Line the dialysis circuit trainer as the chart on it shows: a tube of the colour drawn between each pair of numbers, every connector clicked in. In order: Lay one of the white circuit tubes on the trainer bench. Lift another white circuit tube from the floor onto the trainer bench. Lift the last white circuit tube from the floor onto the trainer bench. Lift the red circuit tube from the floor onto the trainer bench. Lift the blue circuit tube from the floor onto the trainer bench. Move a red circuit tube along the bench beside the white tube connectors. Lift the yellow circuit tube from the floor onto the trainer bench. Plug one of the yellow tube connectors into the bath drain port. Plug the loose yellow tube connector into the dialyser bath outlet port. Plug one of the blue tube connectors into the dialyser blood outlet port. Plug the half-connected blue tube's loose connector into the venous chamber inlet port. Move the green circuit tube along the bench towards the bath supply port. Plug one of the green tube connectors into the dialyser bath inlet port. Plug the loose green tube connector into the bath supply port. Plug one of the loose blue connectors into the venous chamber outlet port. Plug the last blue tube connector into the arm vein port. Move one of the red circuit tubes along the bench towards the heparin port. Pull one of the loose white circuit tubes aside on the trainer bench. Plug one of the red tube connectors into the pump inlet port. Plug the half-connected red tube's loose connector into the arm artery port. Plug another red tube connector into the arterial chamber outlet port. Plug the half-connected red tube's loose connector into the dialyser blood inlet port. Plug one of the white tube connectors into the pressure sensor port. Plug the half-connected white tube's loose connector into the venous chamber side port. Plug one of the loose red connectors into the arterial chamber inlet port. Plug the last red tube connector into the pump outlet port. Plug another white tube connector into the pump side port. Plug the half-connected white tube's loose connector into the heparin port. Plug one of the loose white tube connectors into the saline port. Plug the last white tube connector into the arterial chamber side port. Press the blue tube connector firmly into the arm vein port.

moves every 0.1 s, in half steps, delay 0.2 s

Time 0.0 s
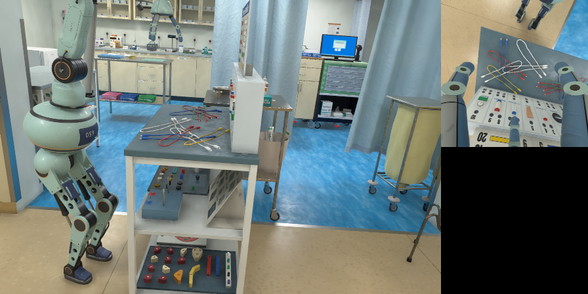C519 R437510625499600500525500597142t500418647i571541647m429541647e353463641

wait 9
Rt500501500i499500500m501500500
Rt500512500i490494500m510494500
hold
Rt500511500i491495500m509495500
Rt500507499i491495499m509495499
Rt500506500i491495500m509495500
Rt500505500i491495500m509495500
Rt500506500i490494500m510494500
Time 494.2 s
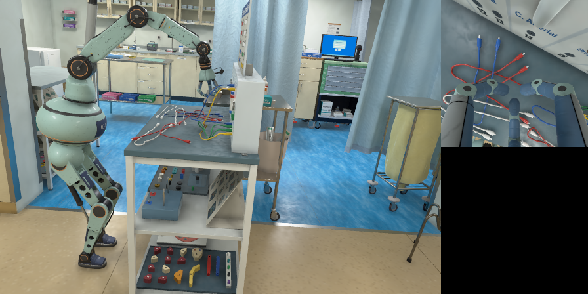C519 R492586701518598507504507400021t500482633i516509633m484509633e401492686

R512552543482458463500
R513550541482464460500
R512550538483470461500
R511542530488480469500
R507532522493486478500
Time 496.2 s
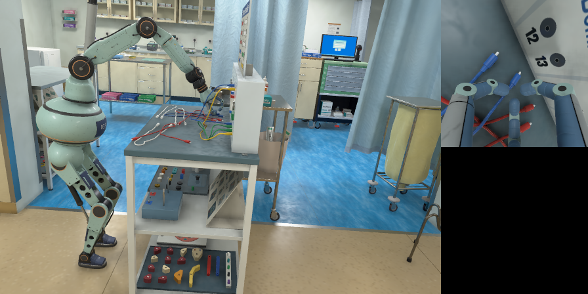C519 R504611720557582503546471416021t500482633i516509633m484509633e406502697

R504520501
R500516500
hold
hold
R500504500t500504500i496497500m505497500
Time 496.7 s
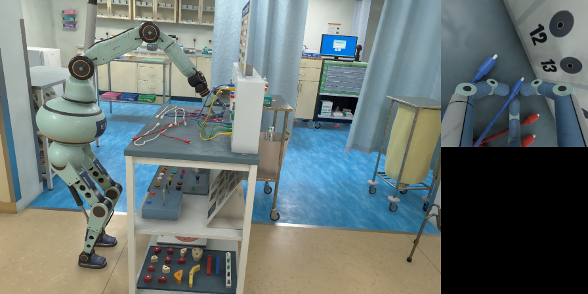C519 R506616720557582503546471416021t500482632i516509633m484509633e409506698

hold
R500504497t500504500i496497500
R500504497t500504501i500501500m505497500
R500504497t500504501i501501500m505497500
R501506498
Rt500501498i496498498m502498497
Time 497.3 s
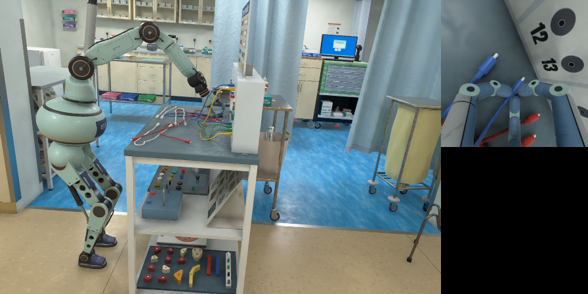C519 R506616720557582503546471416010t500487633i513507633m490506633e409506698

R503504500t500504497i491495496m506496495
R503498500t500505496i491495495m506495494
R501488498t500504498i493496497m505496496
R501478498
R501470496t500504497i497498499m506496495
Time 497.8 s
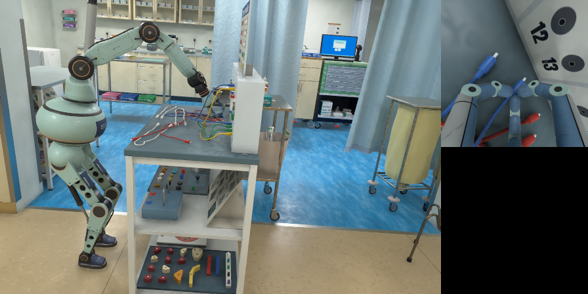C519 R506616720557582503546471416006t500488632i509505630m492506633e408505697

R500464490t500505497i498499499m507495495
R499460487i497498499
R499466487t500506496i496498498m508494493
R499478487t500507496m509493493
R500488493i496498497m510493492
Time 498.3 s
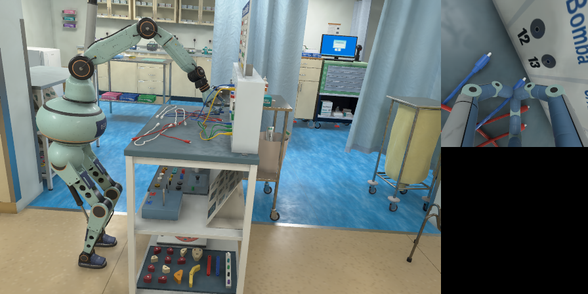C519 R506607717557582503546471416003t500489632i506503629m492506633e405500695

hold
hold
hold
R498490496
R493476493
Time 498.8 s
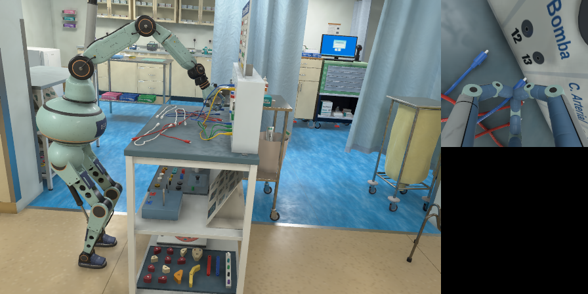C519 R506605716557582503546471416002t500490633i505503629m492507633e405499695

R486466482497500500500
R477462467493502500500
R469462446482502497500
R464468433472504498500
R468478424465506497500t500507495i495497497m510492492
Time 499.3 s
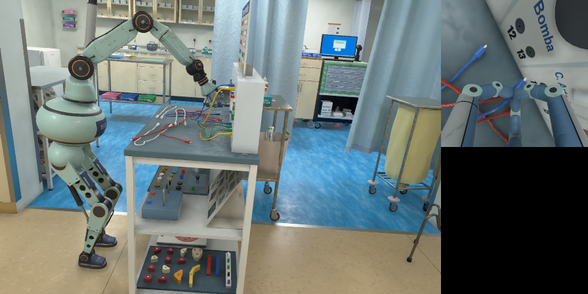C519 R502597710558582500545468417002t500490633i505503629m492507633e399491692

R475488418458506497500t500508494i494497496m512491490
R483498417456506496500t500509493i493496495m513491489
R490502417456506496500t500510493i492496495m514490489
R497508414453508496500
R503514416453508496500
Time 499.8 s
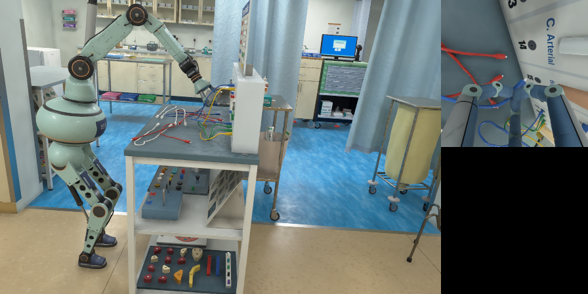C519 R495593688560574470541439432002t500490633i505502629m492506633e396487690

R510520414456506496500
R517522417459506495500
R526524423463506496500
R532524434472504498500
R534520448482502497500
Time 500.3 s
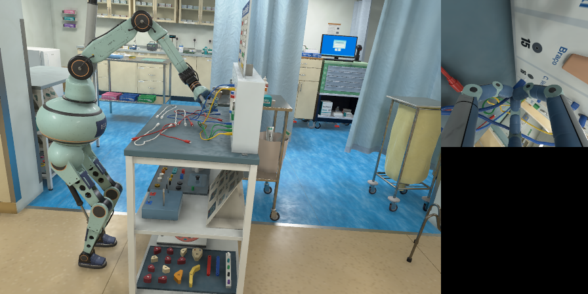C519 R497596667560556443535418456001t500490633i505502629m492506634e403495689

R535516461490502497500
R532510479t500509494i493497496m512491490
R523504492t500508495i495498497m511492491
R512500496
hold
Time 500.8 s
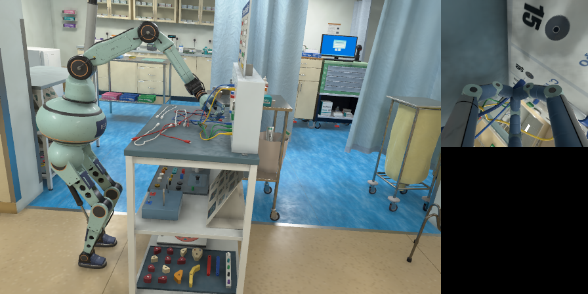C519 R506600654559546434533411467001t500490633i505502629m492506634e411507686

hold
hold
hold
R501500498
R502500494
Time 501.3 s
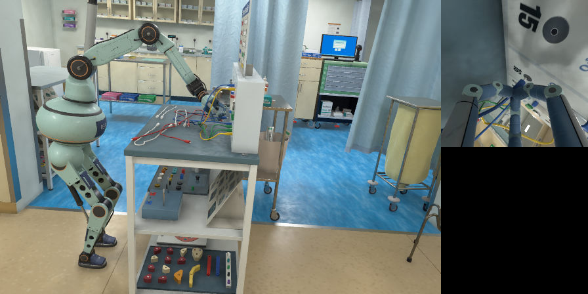C519 R508600654560546434533411467001t500490633i505502629m492506634e412508686

R503500490
R505500486
R505500486499498502500
R503500485
R505498486500500503500
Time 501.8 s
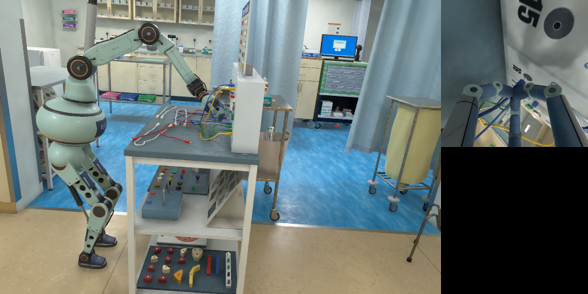C519 R509600651560546434533411468001t500490633i505502629m492506634e412508685

R506498487500500503500
R508500489
R511500491
R513500495500498500500
R511500498
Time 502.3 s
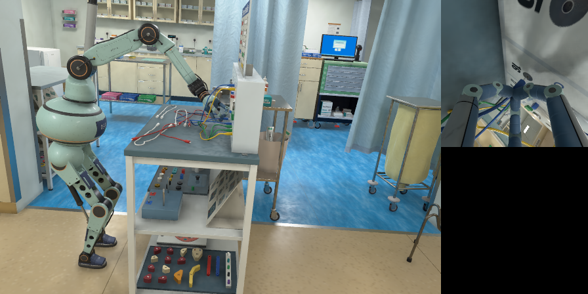C519 R510600648559547434535412468001t500490633i505502629m492506634e413509683

R507498500
R507498500t500509494i494497496m512491490
R507500500t500510493i493496495m513491489
Rt500511492i491496494m515490487
hold
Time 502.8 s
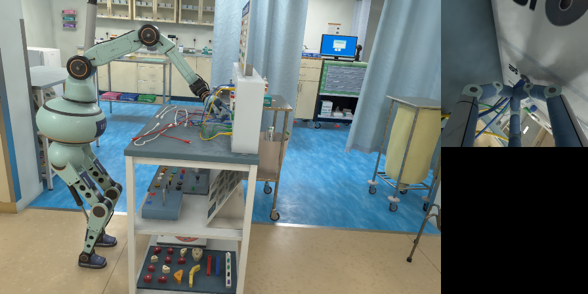C519 R512600647560547435535412468001t500490633i505502629m492506634e413510683

hold
R508500499500492497500
R512500496499486494500
R515500496499488494500
R516500499501490496500
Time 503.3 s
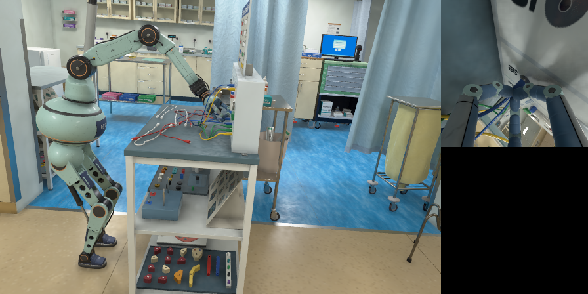C519 R513600647562546437535411470001t500489633i505502629m492506634e413509682

R519500501501494496500
R517500500501496496500
hold
hold
R508500499
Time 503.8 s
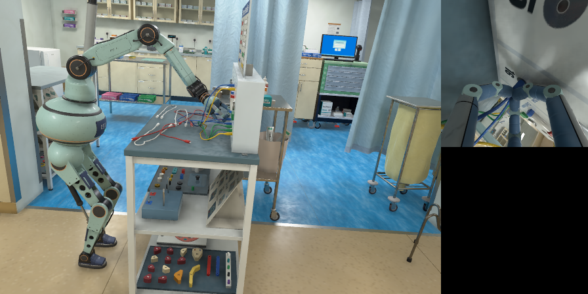C519 R514600647568544441533410471001t500489633i504502629m491505634e413509681

R503500500
R500500500
R498500499
R498500499
R498500499t500509494i495498497m512492491
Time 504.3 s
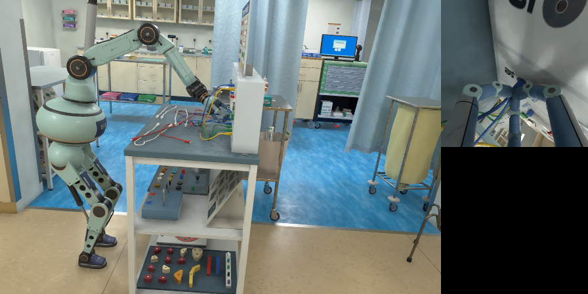C519 R514600647568544441533410471001t500489634i504502629m492506634e413508681

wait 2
R500500500
Rt500505496i499500499m507495493
Rt500497498i506504501m499499496
R498500499t500492500i510507503m493503498
R494500501t500492500i510506503m491503499
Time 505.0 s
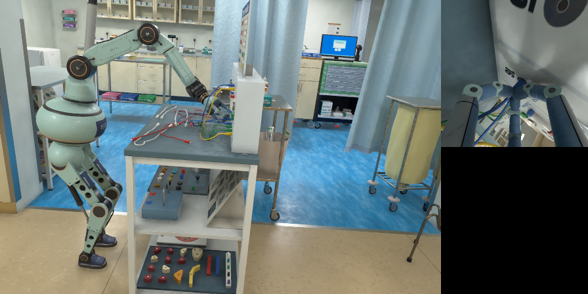C519 R514600647568544441533410471002t500490634i505502630m492506634e413508681

R492498501t500493500
R488498504t500498500i504502501m496502501
R484496506m499501500
R480492511t500501500
R477488515
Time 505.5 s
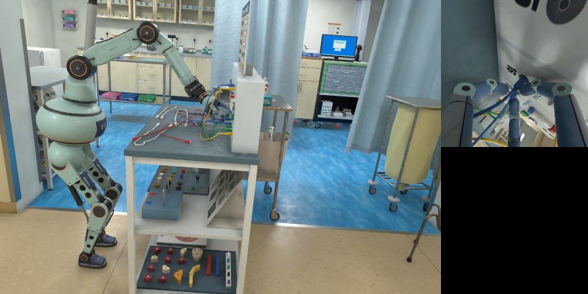C519 R511600648568544441533410471021t500481633i516509633m484509633e411506681

R465480525
R456474535502500501500
R448468563512500504500
R445470588524502505500
R453480604531502505500
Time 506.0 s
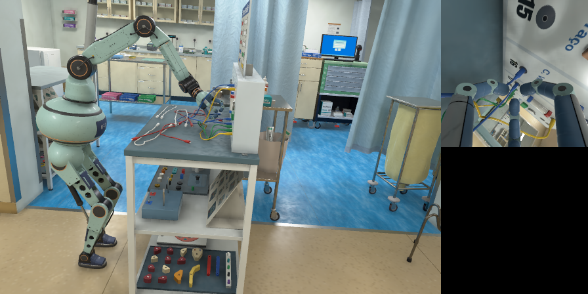C519 R501594657568547443534412468021t500482633i516509633m484509633e405496685

R467490612535500505500
R481500614539500508500
R489506612543500508500
R493512613546500508500
R498514614546500508500
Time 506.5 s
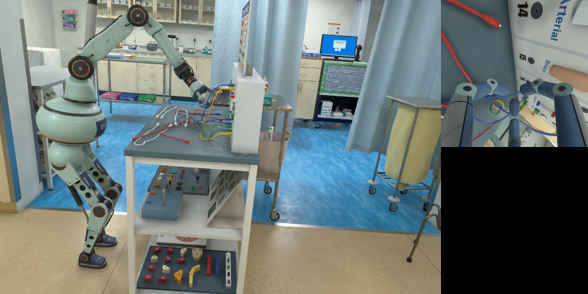C519 R492592687565566461538428442021t500482633i516509633m484510633e395487692

R503520613543500508500
R507526611541500507500
R510532607538498505500
R511538601535498505500
R513540585527500504500
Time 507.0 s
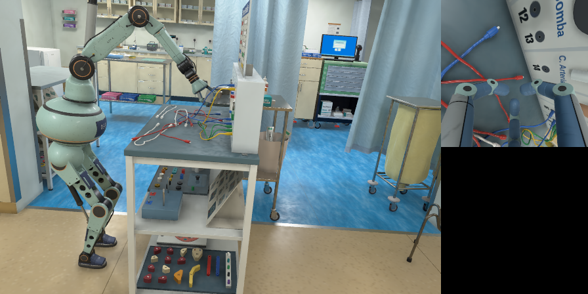C519 R492599717560580489542457420021t500482633i516509633m484510633e396490699

R515542565518500503500
R514538542512498501500
R511532523
R505518506
hold
